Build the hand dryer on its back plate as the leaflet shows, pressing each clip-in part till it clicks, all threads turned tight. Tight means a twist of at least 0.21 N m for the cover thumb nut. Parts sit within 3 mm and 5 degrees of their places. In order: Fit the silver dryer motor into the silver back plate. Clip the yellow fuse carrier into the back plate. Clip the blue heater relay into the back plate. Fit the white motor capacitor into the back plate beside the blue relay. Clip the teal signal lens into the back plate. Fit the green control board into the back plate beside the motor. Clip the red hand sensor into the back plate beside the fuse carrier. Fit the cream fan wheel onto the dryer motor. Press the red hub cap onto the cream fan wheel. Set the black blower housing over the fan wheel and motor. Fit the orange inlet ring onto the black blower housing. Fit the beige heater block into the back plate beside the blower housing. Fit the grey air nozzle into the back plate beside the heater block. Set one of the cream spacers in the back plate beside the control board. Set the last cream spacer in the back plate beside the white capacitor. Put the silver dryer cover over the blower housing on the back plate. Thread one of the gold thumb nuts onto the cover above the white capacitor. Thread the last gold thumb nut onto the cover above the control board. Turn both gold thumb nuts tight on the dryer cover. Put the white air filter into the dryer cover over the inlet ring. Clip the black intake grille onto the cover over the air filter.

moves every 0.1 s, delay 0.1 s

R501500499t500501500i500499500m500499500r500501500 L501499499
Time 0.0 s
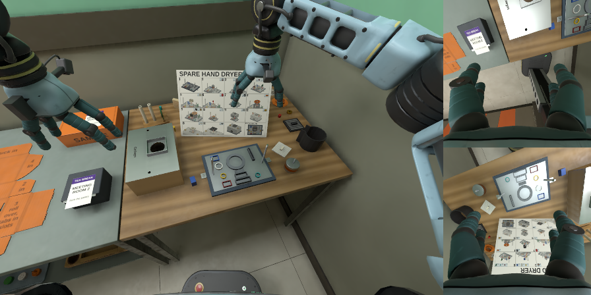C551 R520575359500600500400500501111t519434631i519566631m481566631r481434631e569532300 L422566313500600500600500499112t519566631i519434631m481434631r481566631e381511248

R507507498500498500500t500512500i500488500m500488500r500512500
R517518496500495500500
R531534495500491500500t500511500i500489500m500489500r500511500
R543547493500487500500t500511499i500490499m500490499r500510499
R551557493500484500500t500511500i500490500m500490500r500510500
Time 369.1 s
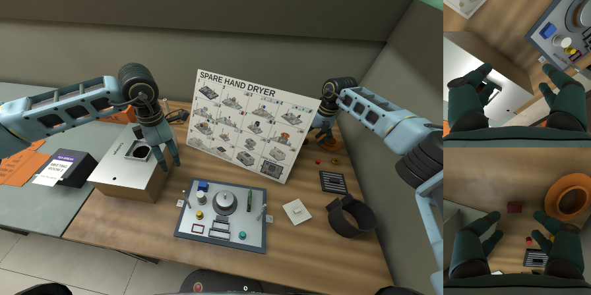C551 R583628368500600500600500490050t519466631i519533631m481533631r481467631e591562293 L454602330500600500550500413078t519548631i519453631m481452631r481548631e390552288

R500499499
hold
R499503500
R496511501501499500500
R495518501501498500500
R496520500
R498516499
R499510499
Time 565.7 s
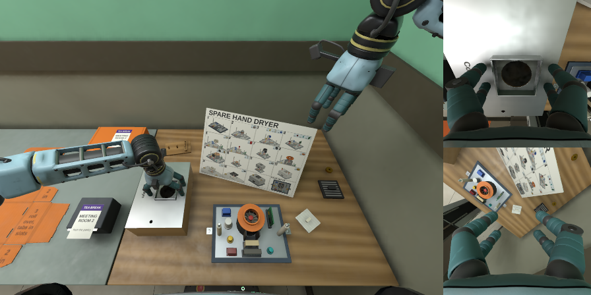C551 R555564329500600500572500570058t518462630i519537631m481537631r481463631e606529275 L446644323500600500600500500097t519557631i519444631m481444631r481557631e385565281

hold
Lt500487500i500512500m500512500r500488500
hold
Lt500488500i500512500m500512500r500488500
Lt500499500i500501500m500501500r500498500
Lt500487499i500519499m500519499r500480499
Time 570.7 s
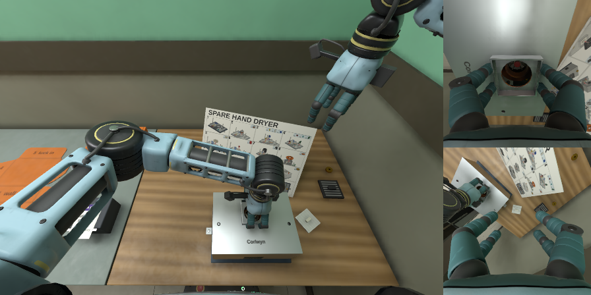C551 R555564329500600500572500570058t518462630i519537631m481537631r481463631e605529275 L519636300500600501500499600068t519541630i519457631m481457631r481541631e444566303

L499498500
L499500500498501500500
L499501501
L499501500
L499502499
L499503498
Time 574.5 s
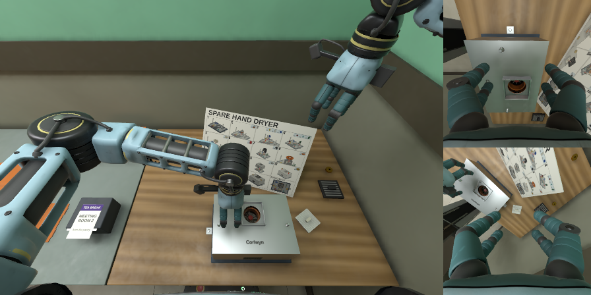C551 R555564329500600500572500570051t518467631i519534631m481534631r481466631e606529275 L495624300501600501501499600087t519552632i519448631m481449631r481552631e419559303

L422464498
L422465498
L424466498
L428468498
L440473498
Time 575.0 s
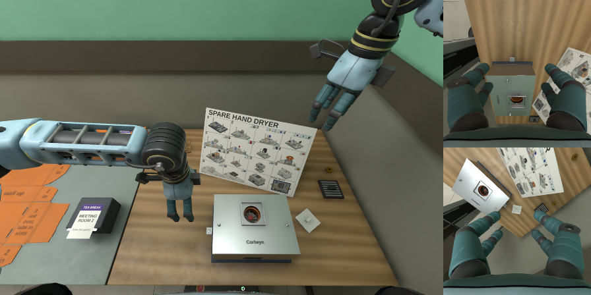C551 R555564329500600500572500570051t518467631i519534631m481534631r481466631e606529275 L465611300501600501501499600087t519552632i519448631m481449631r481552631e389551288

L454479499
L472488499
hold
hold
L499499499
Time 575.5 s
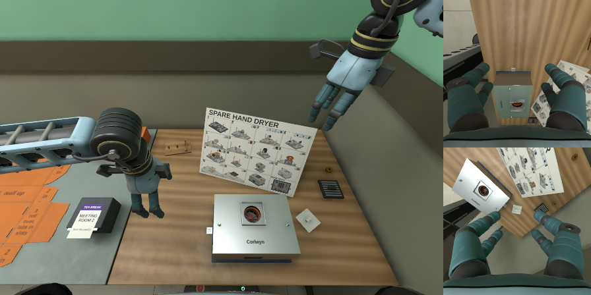C551 R555564329500600500572500570051t518467631i519534631m481534631r481466631e606529275 L453605300500600500501500600087t519552632i519448631m481449631r481552631e380549278

hold
hold
B501498504
B504491515
B508482531
B513473547
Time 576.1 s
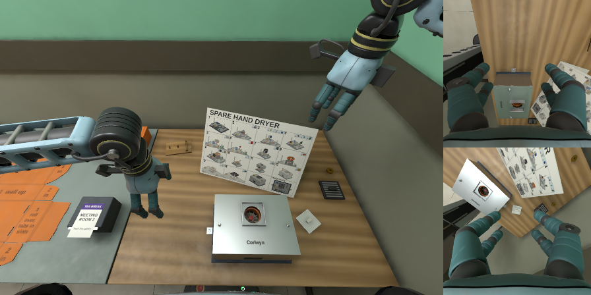C550 R555563329500600500572500570051t518467631i519534631m481534631r481466631e607529278 L454605300500600500501500600087t519552632i519448631m481449631r481552631e382549277

R505502501500500500500 B517466560
B519461568
B520459573
B521460573
B520463568
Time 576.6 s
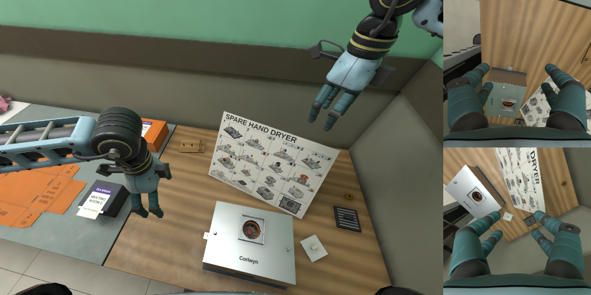C551 R555564329500600500572500570051t518467631i519534631m481534631r481466631e606529279 L453605300500600500501500600087t519552632i519448631m481449631r481552631e380549276

B517467559
B512474546
B508482531
B504492514
hold
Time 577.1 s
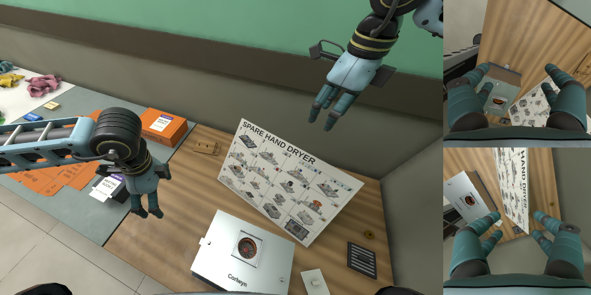C551 R555564329500600500572500570051t518467631i519534631m481534631r481466631e605529275 L453605300499600500501500600087t519552632i519448631m481449631r481552631e379549277

hold
hold
hold
R502500500
hold
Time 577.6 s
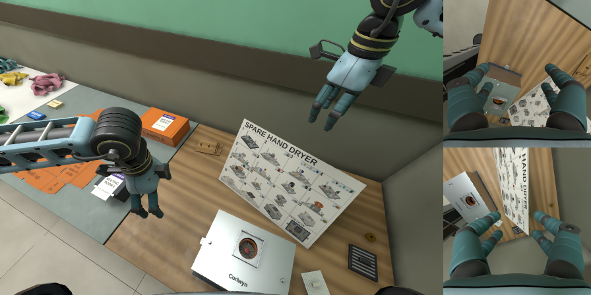C551 R555564329500600500572500570051t518467631i519534631m481534631r481466631e606529275 L453605300500600500501500600087t519552632i519448631m481449631r481552631e381549278

hold
hold
hold
hold
hold
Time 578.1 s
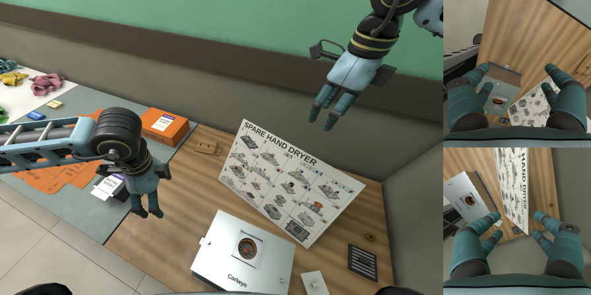C551 R555564329500600500572500570051t518467631i519534631m481534631r481466631e606529275 L453605300500600500501500600087t519552632i519448631m481449631r481552631e380549278

hold
R500503499e499503501 L500503499e500503501
R500509498e499509501 L500509499e500509501
R500517498e499518501 L500517499e500518501
R500525499e500525501 L500525499e500526501
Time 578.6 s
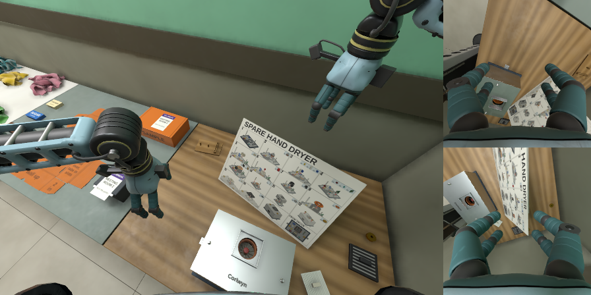C551 R555564329500600500572500570051t518467631i519534631m481534631r481466631e606529275 L453606300500600500501500600087t519552632i519448631m481449631r481552631e380549278

R500532499e501529501 L500533499e500530500
R500531499e500528501 L500531499e500528500
R500529499e500528501 L500529499e500527500
R500527498e499527501 L500526498e500527500
R500526498e499527501 L500526498e500527500
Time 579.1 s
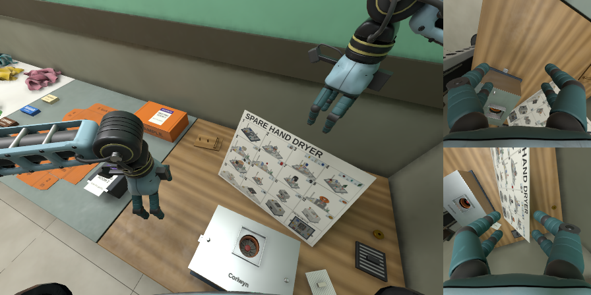C551 R555566329500600500572500570051t518467631i519534631m481534631r481466631e606530275 L453607300500600500501500600087t519552632i519448631m481449631r481552631e380550278

R499527498e499527501 L500527499e500528500
R499526499e499527501 L500527499e500527500
R500527499e499528501 L500527499e500528500
R500527499e499529501 L500527499e500528500
R500528499e499530501 L500528499e500530500
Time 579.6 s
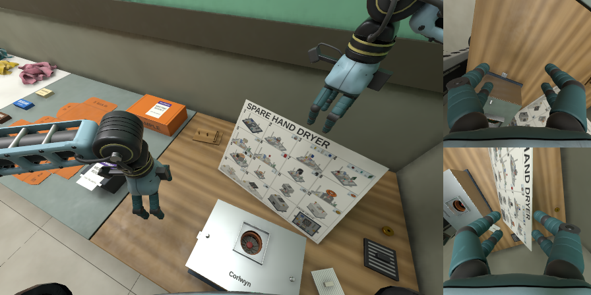C551 R555566329500600500572500570051t518467631i519534631m481534631r481466631e606529275 L453607300500600500501500600087t519552632i519448631m481449631r481552631e380550278

R500526499e499529501 L500526499e500529500
R500521499e498525501 L500521499e500526500
R500513499e499518501 L500513499
Re499509501
hold
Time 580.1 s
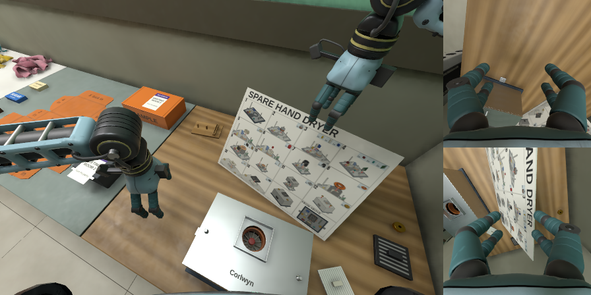C551 R555564329500600500572500570051t518467631i519534631m481534631r481466631e606529275 L453605300500600500501500600087t519552632i519448631m481449631r481552631e380549278

hold
R515503502500501500500
R532506506500502500500
R554510511500504500500
R568514514500505500500 L500500499
R573521515500505500500
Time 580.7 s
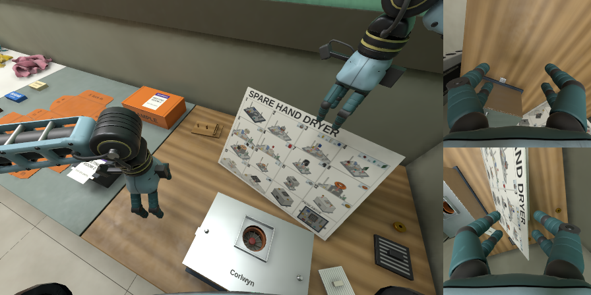C551 R566566332500600500573500568051t518467631i519534631m481534631r481466631e610533271 L453605300500600500501500600087t519552632i519448631m481449631r481552631e380549278

R572529514500505499500
R565542513500504499500e512517485
R558554512500503499500e510517487
R553563511501503499500
R550567510501503499500
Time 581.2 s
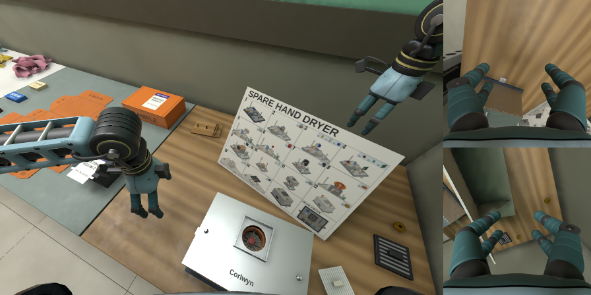C551 R592580338499600499577501563051t518467631i519534631m481534631r481466631e615540265 L453605300500600500501500600087t519552632i519448631m481449631r481552631e380549278

R550568509501503499500
R550568509501503499500
R550568510501503499500
R549568510501503499500
R547566510501503499500
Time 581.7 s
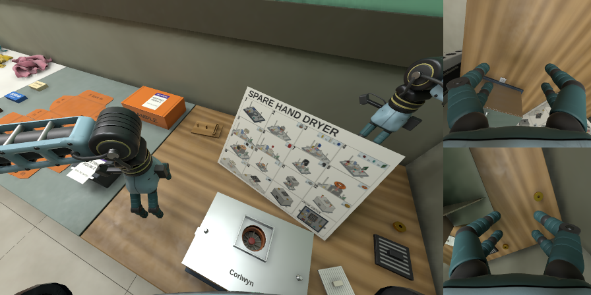C551 R612607342499600499580501560051t518467631i519534631m481534631r481466631e615547267 L453605300500600500501500600087t519552632i519448631m481449631r481552631e380549278

R544562509501503499500
R537552507501503499500
R528539505
R517524503
hold
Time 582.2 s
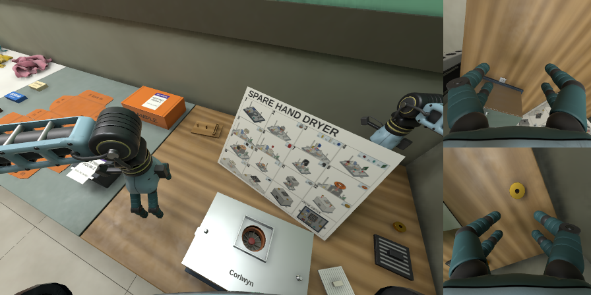C551 R628629345499600499582501557051t518467631i519534631m481534631r481466631e611554274 L453605300500600500501500600087t519552632i519448631m481449631r481552631e380549278

hold
R499500500501500499500
hold
R499499499
hold
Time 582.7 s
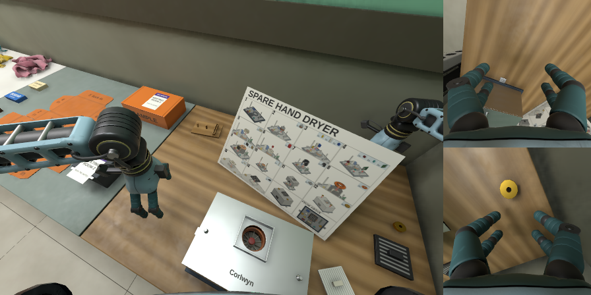C551 R629631346500600500582500557051t518466631i519534631m481534631r481466631e611555274 L453605300500600500501500600087t519552632i519448631m481449631r481552631e380549278

hold
R489498504
R480498509
R476498514e490497514
R478498515
R486498511
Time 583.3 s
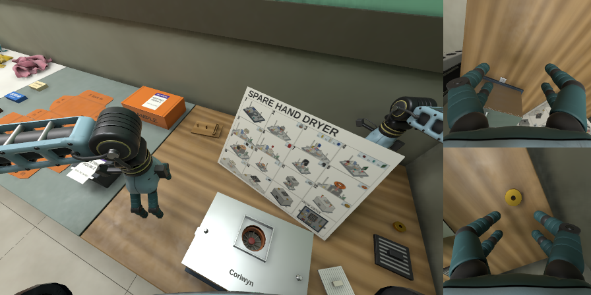C551 R624631349500600500582500557051t518466631i519534631m481534631r481466631e608554277 L453605300500600500501500600087t519552632i519448631m481449631r481552631e380549278

hold
R497499501
hold
hold
hold
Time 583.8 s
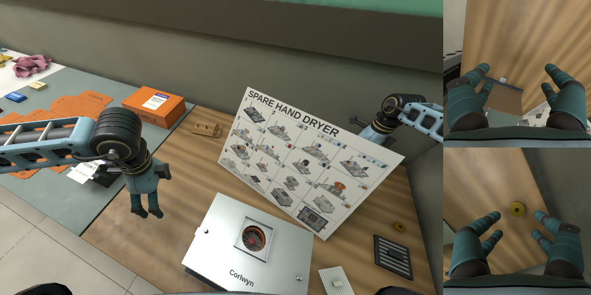C551 R621631351500600500582500557051t518466631i519534631m481534631r481466631e607554279 L453605300500600500501500600087t519552632i519448631m481449631r481552631e380549278

R499508499
R499516499
R499522499501501500500
R499520499
R499514499
